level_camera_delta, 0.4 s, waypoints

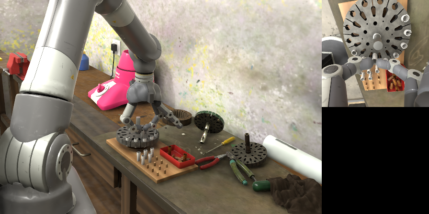R -37 526 1165, 0 100 0, 91 0 42, 5, tips 0 -16 159, 30 122 159, 0 12 161, -30 125 157. Camera 611, 2 35 94, 100 -5 0

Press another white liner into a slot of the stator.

R499463506500490500495t500504497i500496503m500493496r500493506
